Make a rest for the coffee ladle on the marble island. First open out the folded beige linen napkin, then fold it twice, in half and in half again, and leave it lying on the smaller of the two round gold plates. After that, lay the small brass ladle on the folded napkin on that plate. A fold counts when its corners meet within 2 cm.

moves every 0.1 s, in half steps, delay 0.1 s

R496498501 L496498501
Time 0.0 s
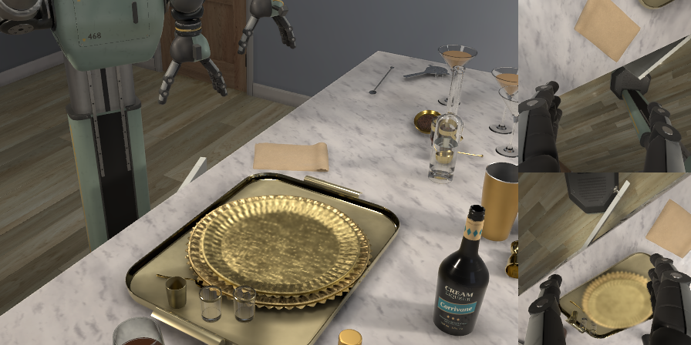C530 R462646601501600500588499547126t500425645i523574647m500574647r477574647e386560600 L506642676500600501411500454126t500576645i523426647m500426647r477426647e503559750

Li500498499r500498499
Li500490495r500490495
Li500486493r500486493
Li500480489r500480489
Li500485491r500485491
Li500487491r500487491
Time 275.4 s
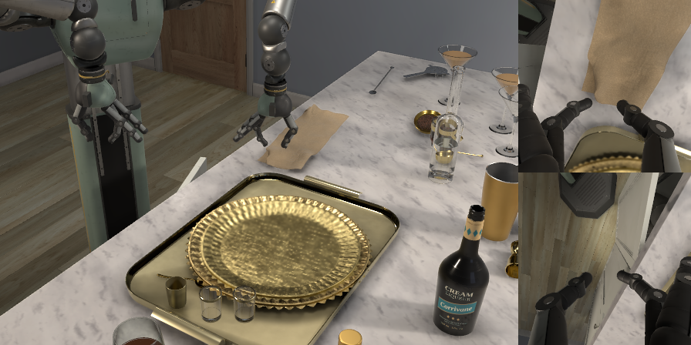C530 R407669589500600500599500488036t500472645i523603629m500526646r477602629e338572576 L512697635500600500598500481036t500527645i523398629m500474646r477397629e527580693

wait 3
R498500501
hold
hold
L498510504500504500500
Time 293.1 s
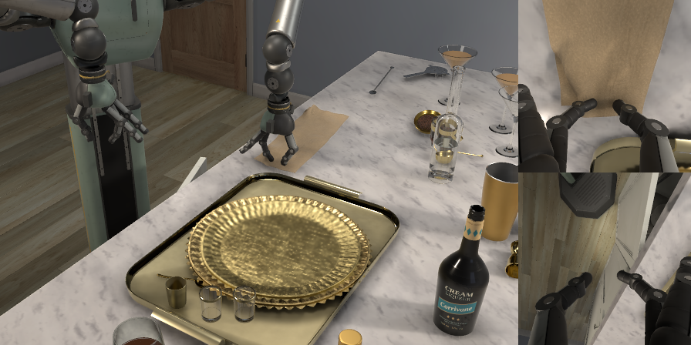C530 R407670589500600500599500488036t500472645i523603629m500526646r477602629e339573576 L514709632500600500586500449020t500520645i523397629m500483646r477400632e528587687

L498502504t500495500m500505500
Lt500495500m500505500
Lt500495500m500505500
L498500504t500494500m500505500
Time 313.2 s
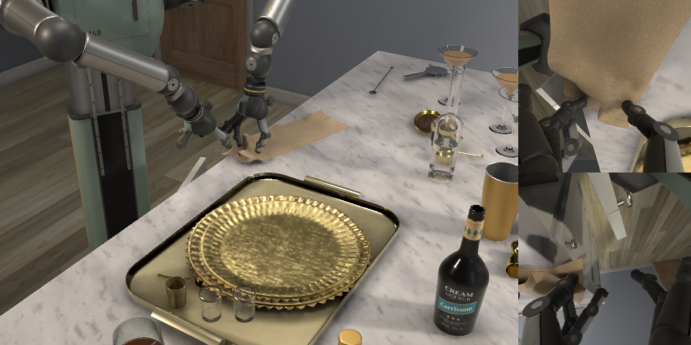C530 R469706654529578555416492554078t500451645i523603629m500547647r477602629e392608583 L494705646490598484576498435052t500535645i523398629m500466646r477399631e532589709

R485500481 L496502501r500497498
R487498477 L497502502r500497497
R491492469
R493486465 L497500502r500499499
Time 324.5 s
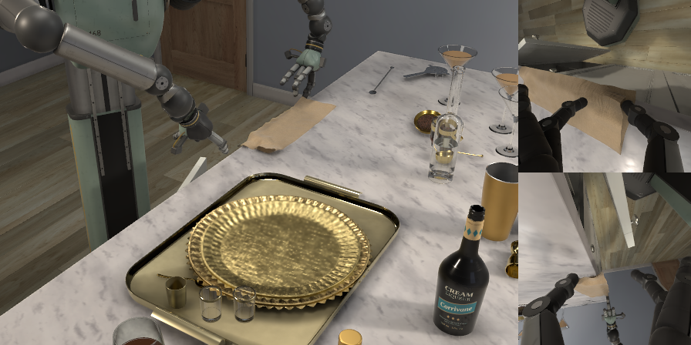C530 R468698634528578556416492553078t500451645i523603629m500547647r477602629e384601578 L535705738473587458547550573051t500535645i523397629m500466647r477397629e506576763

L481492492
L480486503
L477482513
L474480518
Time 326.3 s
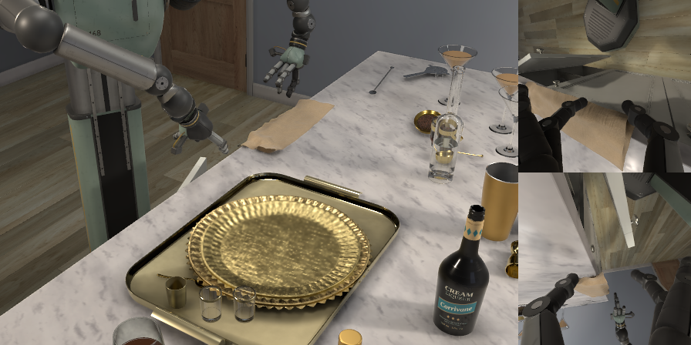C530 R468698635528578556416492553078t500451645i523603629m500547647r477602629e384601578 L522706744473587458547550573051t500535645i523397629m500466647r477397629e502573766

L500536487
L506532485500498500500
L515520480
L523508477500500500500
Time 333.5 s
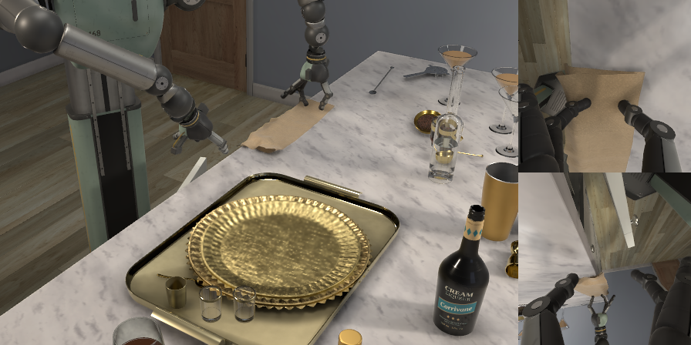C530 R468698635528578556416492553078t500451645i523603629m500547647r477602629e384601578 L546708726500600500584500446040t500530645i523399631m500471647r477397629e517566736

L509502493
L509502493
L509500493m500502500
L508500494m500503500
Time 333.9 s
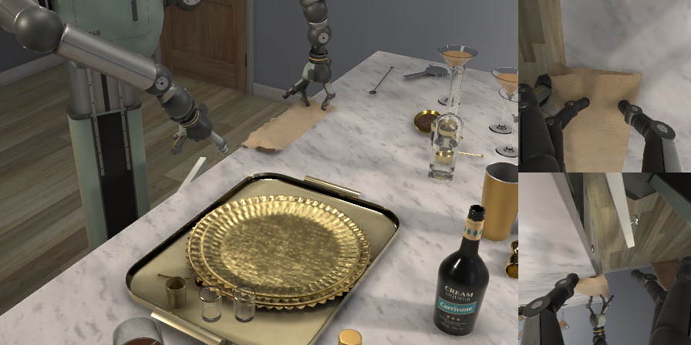C530 R468698634528578556416492553078t500451645i523603629m500547647r477602629e384601578 L549708724500600500584500446042t500530645i523399631m500470648r477397629e517566736

Lm500503499
L500500500m500503499
Lm500503499
Lm500502500
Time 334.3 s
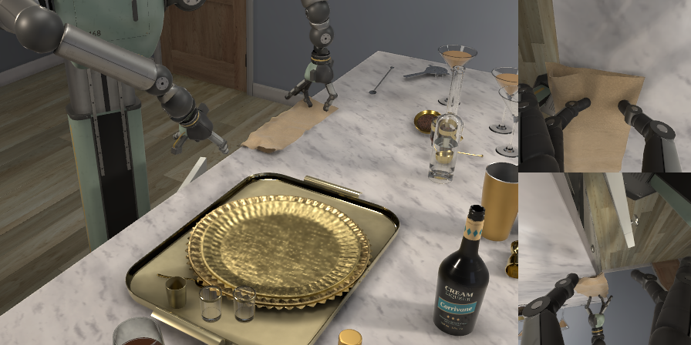C530 R468698635528578556416492553078t500451645i523603629m500547647r477602629e384601578 L550708723500600500584500446039t500530645i523399631m500473646r477397629e518567736

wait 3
L498492501t500502500m500498500
L498484501t500506500m500493500
L497472500t500509500m500490500
L494464499498502501500t500511500m500488500
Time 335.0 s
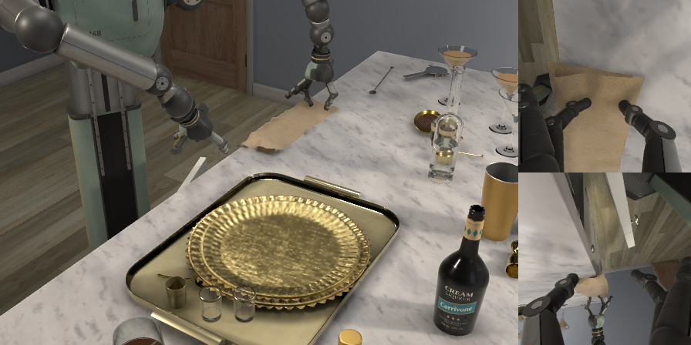C530 R469699635528578556416492553078t500451645i523603629m500547647r477602629e384601578 L550706723500600500584500446045t500532645i523399631m500469647r477397629e516564736

L492472493500512500500t500512500m500488500
L489484483500524500500t500512500m500488500
L483488472500538500500t500513500m500488500
L477486462499550498500t500510500
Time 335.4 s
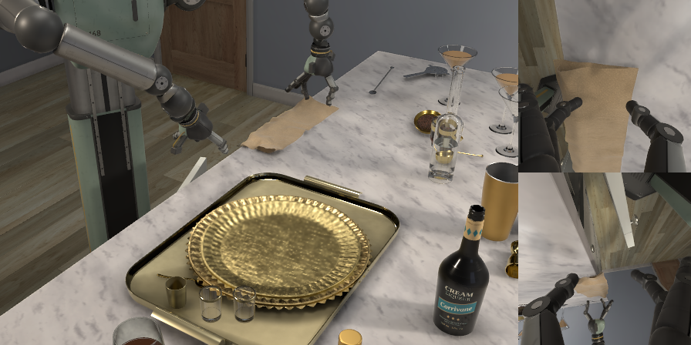C530 R468698635528578556416492553078t500451645i523603629m500547647r477602629e384601578 L548701721500600500576500436072t500545645i523399631m500455647r477397629e514560733

L475484456499558498500
L473482455500562500500
L471486457500562500500
L473490455499562498500e502488460
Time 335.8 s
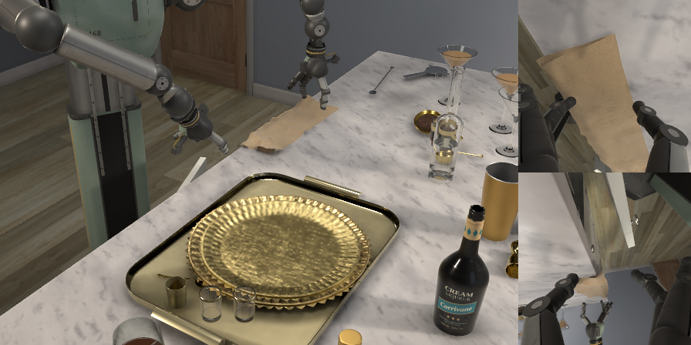C530 R468699635528578556416492553078t500451645i523603629m500547647r477602629e384601578 L543698711500600500541500409086t500553645i523399631m500449647r477397629e513556727

L474496457499562498500e504496476
L473498455500562500500e506506495
L474500457500560500500
L471504457500560500500e511512491
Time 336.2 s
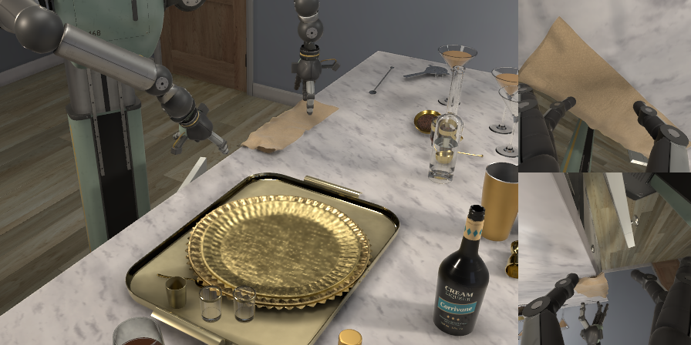C530 R468699634528578556416492553078t500451645i523603629m500547647r477602629e384601578 L538698701500600499495499400086t500553645i523399631m500449647r477397629e514556723

L472506458499560498500e514518499
L475506461499554498500e514514489
L479504470500542500500e510508480
L485502478500528500500
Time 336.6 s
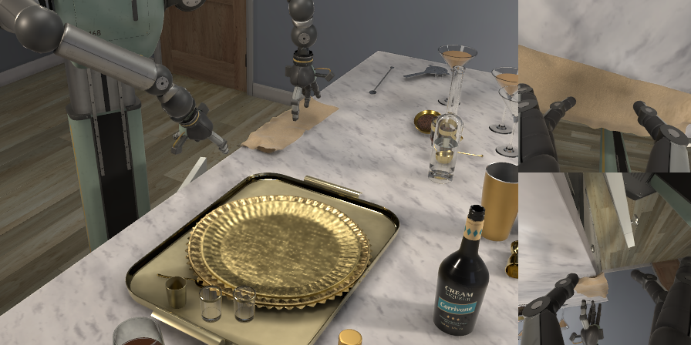C530 R468698635528578556416492553078t500451645i523603629m500547647r477602629e384601578 L533699692500600499455499411086t500553645i523399631m500449647r477397629e516558721

L491500489500516500500
hold
hold
hold
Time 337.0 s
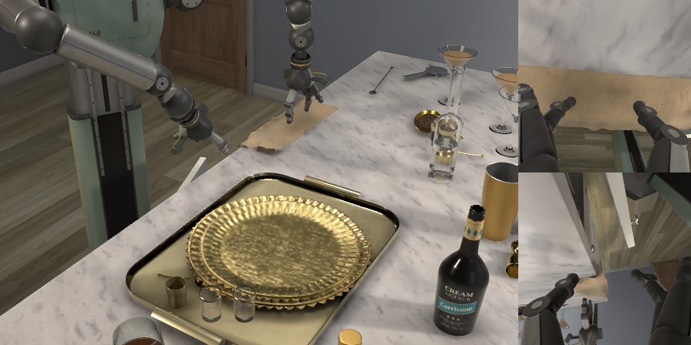C530 R468698634528578556416492553078t500451645i523603629m500547647r477602629e384601578 L532700690500600500446500416086t500553645i523399631m500449647r477397629e516558720

hold
L497502502
L497510502
L497520502
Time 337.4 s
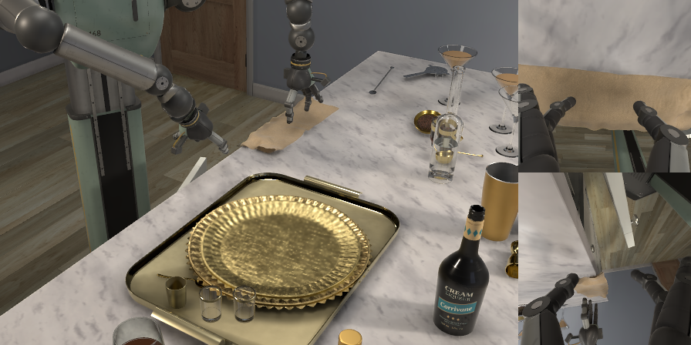C530 R468698635528578556416492553078t500451645i523603629m500547647r477602629e384601578 L532700690500600500446499416086t500553645i523399631m500449647r477397629e517559720

L498524501
L498524501500498497500
L496522501
L496518501
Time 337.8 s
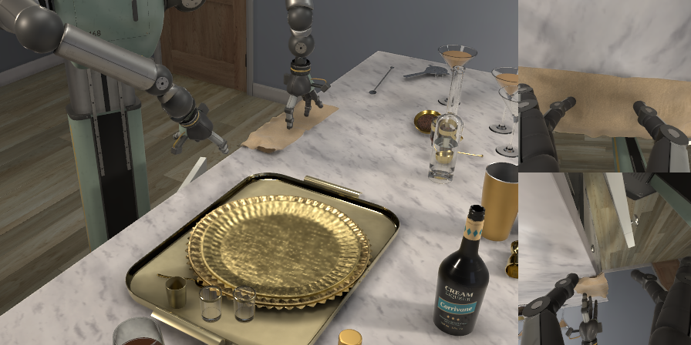C530 R469699635528578556416492553078t500451645i523603629m500547647r477602629e384601578 L532706690500600500446500416086t500553645i523399631m500449647r477397629e520564719

L497512502
L498506501
L498502501
Lm500499500
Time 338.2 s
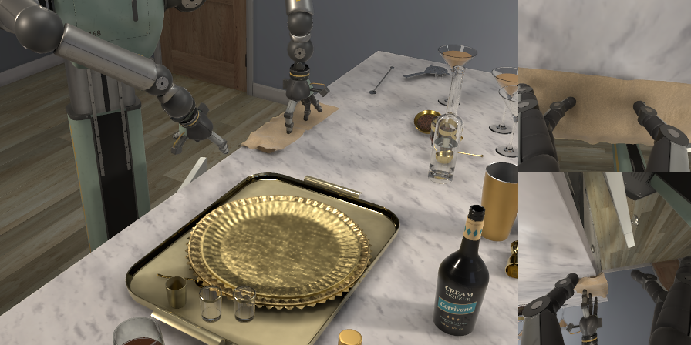C530 R468698635528578556416492553078t500451645i523603629m500547647r477602629e384601578 L532708690501600500447500415086t500553645i523399631m500449646r477397629e521566719

hold
hold
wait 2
L498500501500500500500
L498500501502500499500
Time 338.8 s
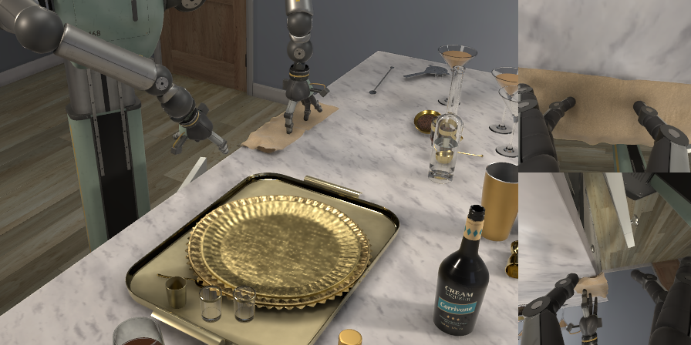C530 R468699635528578556416492553078t500451645i523603629m500547647r477602629e384601578 L532708690501600501447501416087t500553645i523399631m500449646r477397629e522566719

Lm500499501
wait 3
L500500500500498500500
L512500499500492500500
L524500499501486502500m500500499
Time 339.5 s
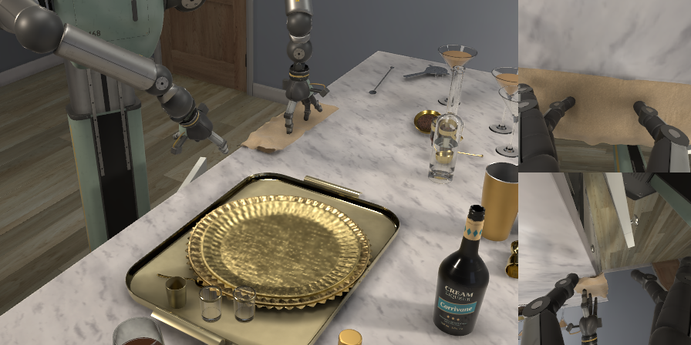C530 R468698635528578556416492553078t500451645i523603629m500547647r477602629e384601578 L532708690501600501448502415088t500553645i523399631m500448647r477397629e522566718

L536500494501480502500
L543500494500476500500
L545500495502472499500
L546500497502472499500
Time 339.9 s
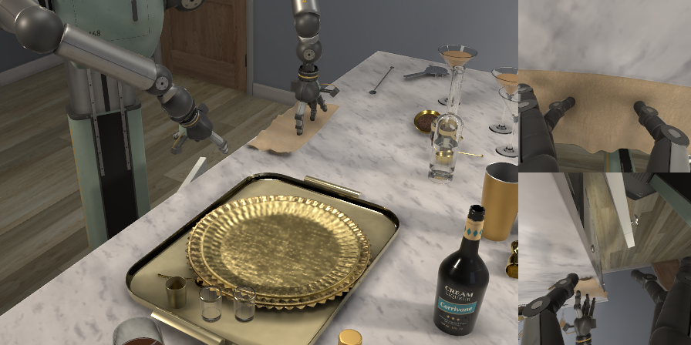C530 R468699634528578556416492553078t500451645i523603629m500547647r477602629e384601578 L541708689500600502461502408088t500554645i523399631m500448646r477397629e523569719

L546500497502470499500t500499500
L544500498502468499500
L546500500502468499500
L547500501502466499500t500498500
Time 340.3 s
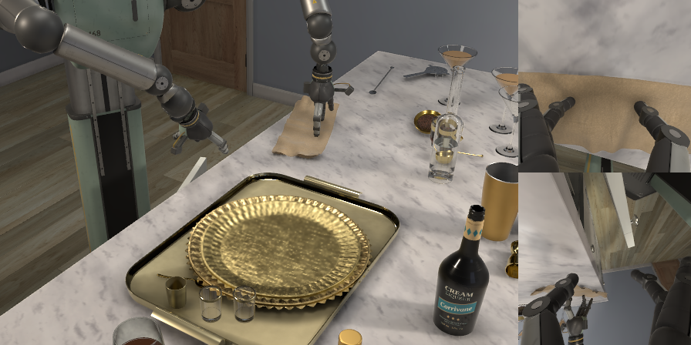C530 R468698635528578556416492553078t500451645i523603629m500547647r477602629e384601578 L550708688500600502483502402088t500554645i523399631m500448646r477397629e525572720

L544500504502464499500
L541500506502464499500
L538500506502464499500
L535500508501464502500t500499501
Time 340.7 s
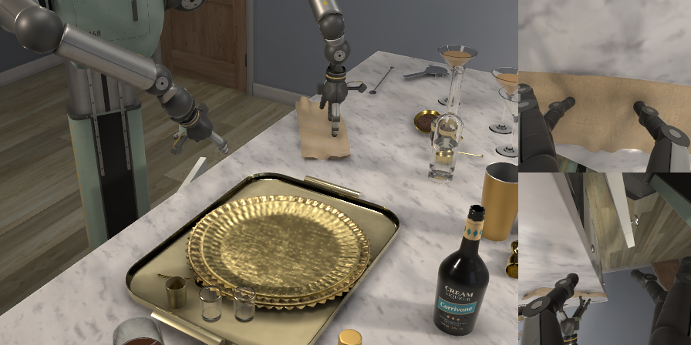C530 R468698635528578556416492553078t500451645i523603629m500547647r477602629e384601578 L560708688500600502508502400088t500553645i523399631m500448646r477397629e526577722

L531500511501464502500
L526500513502462499500
L520500515502462499500
L515500519503464500500
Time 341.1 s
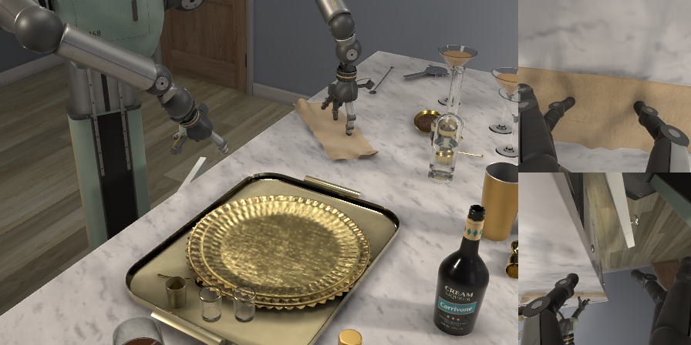C530 R468698634528578556416492553078t500451645i523603629m500547647r477602629e384601578 L567708690499600501535501406088t500554645i523399631m500448646r477397629e527580724

L509500524503464500500
L501500527503464500500
L494500531503466500500
L489500529503470500500t500498500
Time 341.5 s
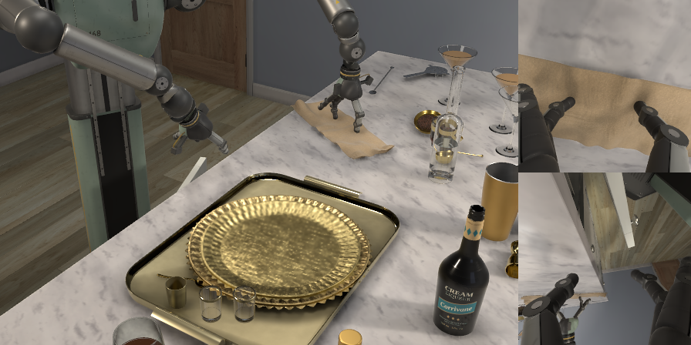C530 R468699634528578556416492553078t500451645i523603629m500547647r477602629e384601578 L569708694499600501558502418088t500554645i523399631m500448646r477397629e527582729

L487500526501476502500
L489500519501484502500
hold
Lt500498500
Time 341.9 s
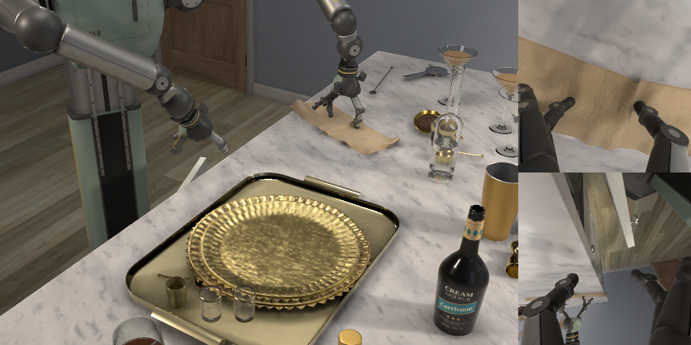C530 R468698635528578556416492553078t500451645i523603629m500547647r477602629e384601578 L568708698499600501569501428088t500554645i523399631m500448646r477397629e526582732

L495498504
hold
Lt500498500
hold
L495500504500498500500
L495500504499498498500
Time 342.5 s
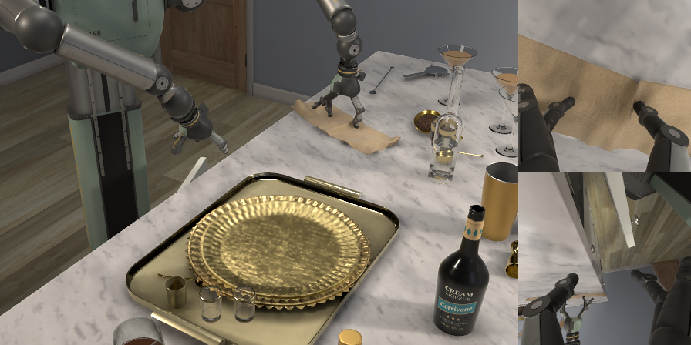C530 R468698635528578556416492553078t500451645i523603629m500547647r477602629e384601578 L567708699499600501570502428087t500553645i523399631m500448646r477397629e526582732

L494500505499498498500
L489498509499496498500
L485498510499494498500m500500501
L483500511500492500500t500501500
